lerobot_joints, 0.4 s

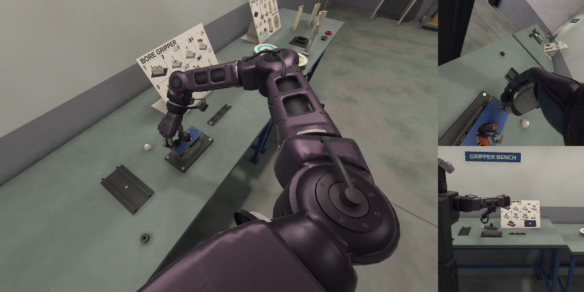R joints 86 44 -104 86 127 -63 -83, 468 -126 138, 0 0 -100, -35 94 0, 20, tips 13 22 105, 21 54 106, 5 54 105, -9 35 47, -18 35 43. Torso joints 757. Base. Camera 109 -45 616, 45 -33 -83, -60 -80 0
{"j1.pos": 86.1, "j2.pos": 44.3, "j3.pos": -104.4, "j4.pos": 86.0, "j5.pos": 127.2, "j6.pos": -63.1, "j7.pos": -83.4, "grip.pos": 24, "thumb_x.pos": 12.8, "thumb_y.pos": 21.5, "thumb_z.pos": 104.8, "index_x.pos": 20.7, "index_y.pos": 53.6, "index_z.pos": 105.7, "middle_x.pos": 5.5, "middle_y.pos": 54.0, "middle_z.pos": 105.4, "ring_x.pos": -8.7, "ring_y.pos": 35.1, "ring_z.pos": 47.5, "little_x.pos": -18.2, "little_y.pos": 34.9, "little_z.pos": 42.6, "t1.pos": 757.4, "forward.pos": 0.0, "left.pos": 0.0, "turn_left.pos": 0.0}

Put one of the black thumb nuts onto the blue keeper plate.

{"j1.pos": 84.1, "j2.pos": 39.5, "j3.pos": -105.5, "j4.pos": 78.0, "j5.pos": 129.0, "j6.pos": -65.2, "j7.pos": -90.8, "grip.pos": 6, "thumb_x.pos": 13.7, "thumb_y.pos": 33.8, "thumb_z.pos": 102.0, "index_x.pos": 19.3, "index_y.pos": 46.1, "index_z.pos": 103.7, "middle_x.pos": 5.2, "middle_y.pos": 47.5, "middle_z.pos": 103.2, "ring_x.pos": -8.9, "ring_y.pos": 35.2, "ring_z.pos": 47.4, "little_x.pos": -17.9, "little_y.pos": 34.9, "little_z.pos": 42.4, "t1.pos": 757.1, "forward.pos": 0.0, "left.pos": 0.2, "turn_left.pos": 0.0}
